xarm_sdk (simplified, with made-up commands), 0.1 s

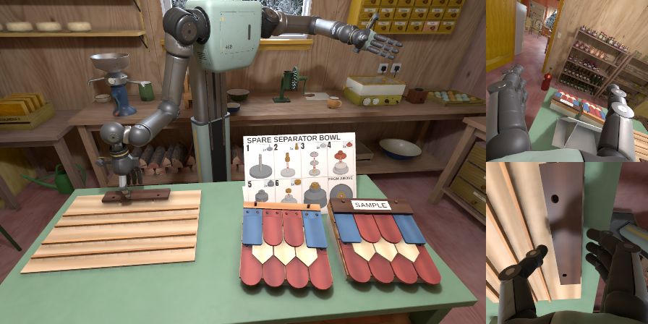R 171 -595 65, -1 1 -100, -80 61 1, 62, tips 0 -41 145, 23 39 146, 0 39 146, -23 39 147. L 626 264 542, 84 -54 -7, -50 -81 30, 126, tips 0 76 145, 23 -74 147, 0 -74 147, -23 -74 147. Base. Camera 1009 -777 654, -62 57 -54, 68 74 0
right.set_servo_cartesian([170.8, -594.5, 65.2, 179.3, 0.5, -127.3])
right.set_gripper_position(418)
right.move_thumb(0.0, -41.1, 144.9)
right.move_index(23.0, 38.6, 146.4)
right.move_middle(0.0, 38.6, 146.4)
right.move_ring(-23.0, 38.8, 146.9)
left.set_servo_cartesian([626.1, 264.3, 542.1, 103.1, -71.9, 44.9])
left.set_gripper_position(850)
left.move_thumb(0.0, 75.7, 144.9)
left.move_index(23.0, -74.0, 146.5)
left.move_middle(0.0, -74.0, 146.5)
left.move_ring(-23.0, -74.0, 146.5)
base.move(0.0, 0.0, 0.0)

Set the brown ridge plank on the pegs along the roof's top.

right.set_servo_cartesian([169.0, -596.7, 58.0, 179.9, 0.1, -127.3])
right.set_gripper_position(416)
right.move_thumb(0.0, -40.7, 144.9)
right.move_index(23.0, 38.4, 146.6)
right.move_middle(0.0, 38.6, 146.5)
right.move_ring(-23.0, 39.2, 146.9)
left.set_servo_cartesian([625.9, 264.1, 542.2, 102.9, -71.9, 45.1])
left.move_index(23.0, -74.1, 146.5)
left.move_middle(0.0, -74.1, 146.5)
left.move_ring(-23.0, -74.1, 146.5)
base.move(-0.1, 0.0, 0.0)
